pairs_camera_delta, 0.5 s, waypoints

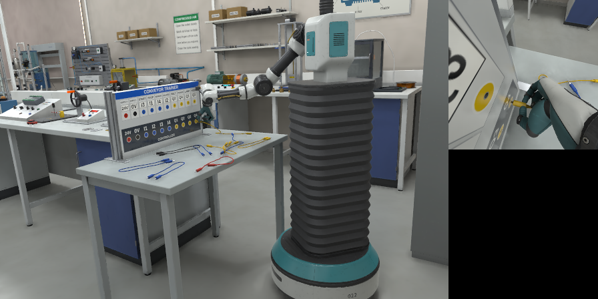R -148 -158 2248, -56 81 20, 57 20 80, 0, tips 17 36 106, 18 57 108, 6 45 63, -10 43 56, -22 41 51. Base. Camera 1256, -6 -97 -25

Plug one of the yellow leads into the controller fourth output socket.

position x=-13 y=-5 z=+7 rotation rx=+0.1 ry=-0.2 rz=+0.2 thumb thumb_x=+5 thumb_y=+25 thumb_z=-17 index index_x=+6 index_y=-25 index_z=-20 middle middle_x=+0 middle_y=+0 middle_z=+0 ring ring_x=+0 ring_y=+0 ring_z=-1 little little_x=+1 little_y=+1 little_z=-1 | base forward=+0 left=+0 turn_left=+0.0
